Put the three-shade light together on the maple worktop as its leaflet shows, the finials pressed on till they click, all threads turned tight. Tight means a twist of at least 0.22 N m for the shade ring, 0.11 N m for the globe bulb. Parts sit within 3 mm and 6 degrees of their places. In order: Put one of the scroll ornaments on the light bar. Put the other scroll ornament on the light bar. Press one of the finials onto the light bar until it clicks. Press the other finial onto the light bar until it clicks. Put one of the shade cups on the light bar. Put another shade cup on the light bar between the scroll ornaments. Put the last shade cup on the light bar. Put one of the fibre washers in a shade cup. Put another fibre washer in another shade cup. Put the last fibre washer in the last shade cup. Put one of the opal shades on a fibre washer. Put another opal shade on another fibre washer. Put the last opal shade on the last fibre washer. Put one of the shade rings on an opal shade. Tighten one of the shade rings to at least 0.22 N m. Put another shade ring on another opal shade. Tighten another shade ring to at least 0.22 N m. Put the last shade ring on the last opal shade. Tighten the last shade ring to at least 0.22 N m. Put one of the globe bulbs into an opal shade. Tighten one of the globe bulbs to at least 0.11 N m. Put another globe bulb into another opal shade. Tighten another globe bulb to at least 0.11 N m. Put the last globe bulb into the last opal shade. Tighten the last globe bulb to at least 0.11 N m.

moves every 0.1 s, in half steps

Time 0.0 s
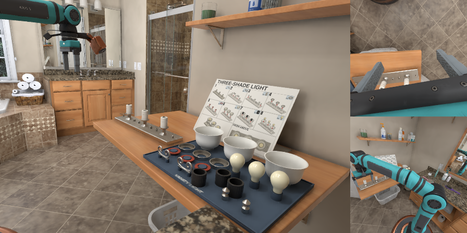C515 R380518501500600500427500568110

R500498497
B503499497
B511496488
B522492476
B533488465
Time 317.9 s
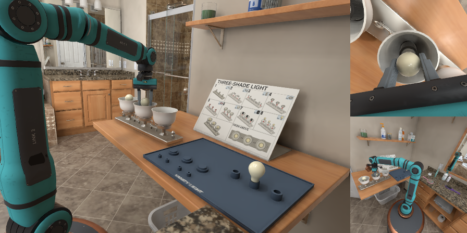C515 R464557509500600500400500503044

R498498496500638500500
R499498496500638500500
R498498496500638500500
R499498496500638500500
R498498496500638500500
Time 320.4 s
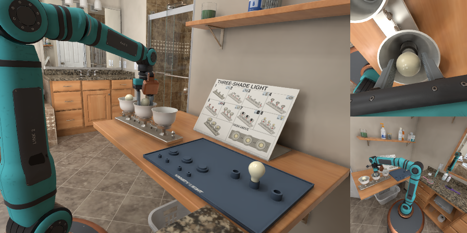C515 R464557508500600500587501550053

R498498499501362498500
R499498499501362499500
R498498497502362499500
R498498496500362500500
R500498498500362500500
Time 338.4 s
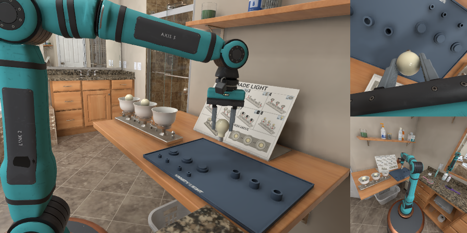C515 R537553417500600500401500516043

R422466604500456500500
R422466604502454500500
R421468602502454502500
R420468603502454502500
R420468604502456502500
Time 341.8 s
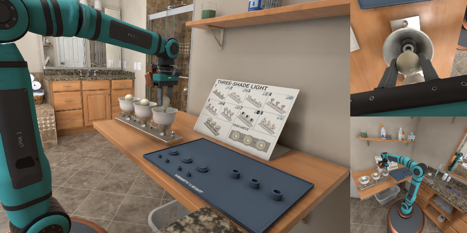C515 R489549481500600500431500428043

R499534499
R499526499
R499518499
hold
hold
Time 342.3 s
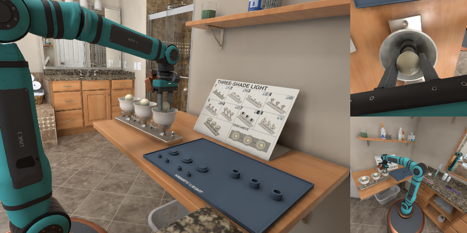C515 R489554481500600500431500428043

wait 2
R497504497
R497510497500504500500
R499510499500528500500
R500504497500560500500
R500504497500596500500
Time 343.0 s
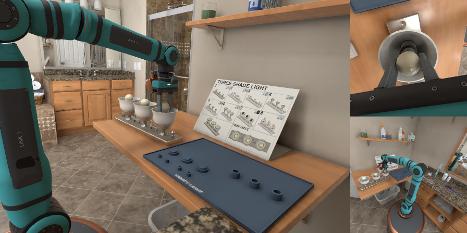C515 R489555481500600500421500438043

R500504497500620500500
R499504497500634500500
R501504498500638500500
R500504498500640500500
R500504498500640500500
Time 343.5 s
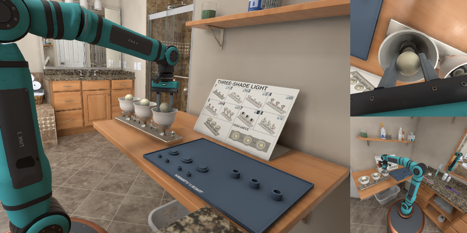C515 R489556481500600500404500529043

R499504498500640500500
R501504497500640500500
R500504497500640500500
R500504497500640500500
R499504497500640500500
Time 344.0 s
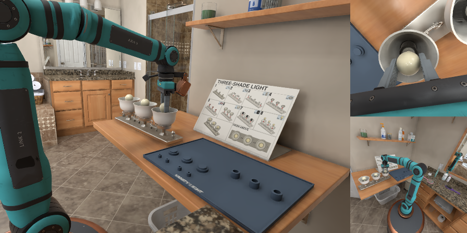C515 R489556481500600500478500597043

R499504496500640500500
R500504496500640500500
R499504496500638500500
R498504496500638500500
R498504497500640500500
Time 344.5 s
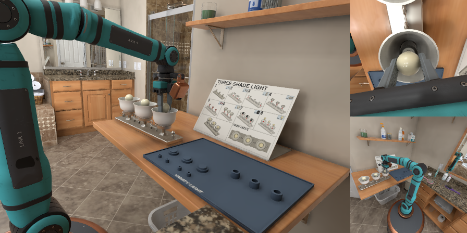C515 R489556481500600500573500568043

R498504496500640500500
R499504497500640500500
R499504497500640500500
R498504498500632500500
R498504498500594500500
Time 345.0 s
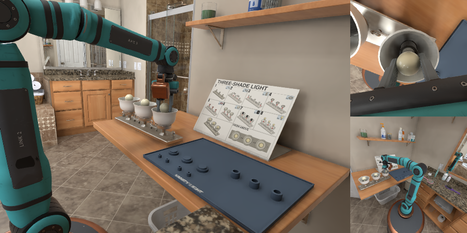C515 R489556481500600500596500472043

hold
R499502498500516500500
hold
hold
R499502498500466500510
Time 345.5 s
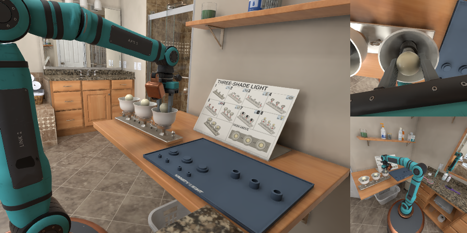C515 R489556481500600500588500452043

R499502498500428500509
R499500498500392500500
R499498496500374500500
R498498498500366500500
R498498498500362500500
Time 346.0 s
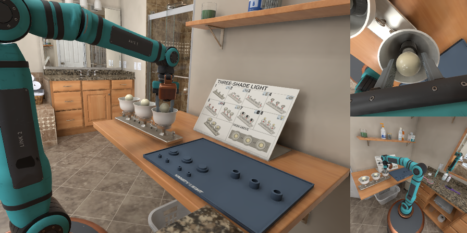C515 R489557481499600500597501524052

R498498500500362498500
R499496497501362498500
R498496499501362498500
R499498498500362500500
R499498498500362500500
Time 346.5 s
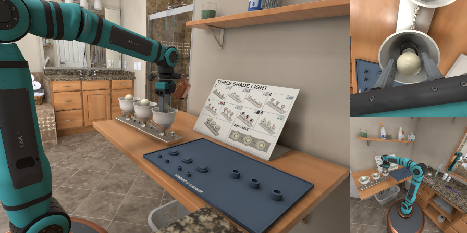C515 R489557481500600500527500596052

R499498498500362500500
R498496498502362500500
R498498498502362500500
R499498497500362500500
R499498497500362500500
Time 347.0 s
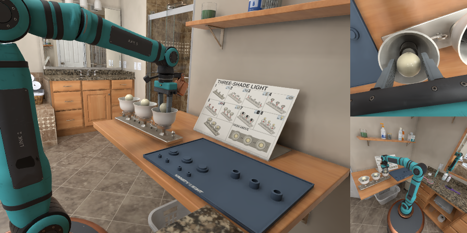C515 R489557481500600500431500572052

R499498499500362500500
R499498498500362500500
R499498498500362500500
R500498498500362500500
R498496498500362502500
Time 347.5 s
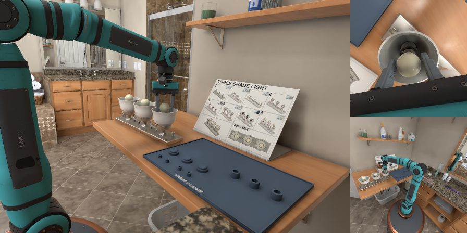C515 R489557481501600500403500476052

R499496498500360502500
R498498499500360500500
R498498499500362500500
R499498498500362500500
R499498498500362500500
